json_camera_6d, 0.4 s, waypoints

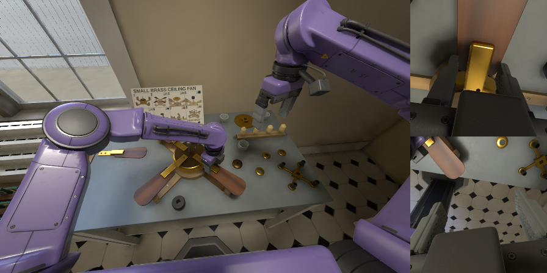R 196 -54 409, 4 72 69, 89 -34 30, 94. L 32 134 619, 0 67 74, -63 58 -52, 52. Base. Camera 675, 0 -67 -75
{"right": {"position": [0.196, -0.054, 0.409], "rotation": [-0.455, -0.606, 0.653, 0.890, -0.342, 0.302], "gripper": 0.094}, "left": {"position": [0.032, 0.134, 0.619], "rotation": [0.776, 0.467, -0.424, -0.631, 0.578, -0.517], "gripper": 0.052}, "base": [0.000, 0.000, 0.000]}

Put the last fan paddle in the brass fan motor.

{"right": {"position": [0.229, -0.060, 0.528], "rotation": [-0.861, -0.209, 0.465, 0.474, -0.660, 0.583], "gripper": 0.069}, "left": {"position": [-0.034, 0.115, 0.598], "rotation": [0.824, 0.419, -0.380, -0.566, 0.615, -0.549], "gripper": 0.052}, "base": [0.000, 0.000, 0.000]}
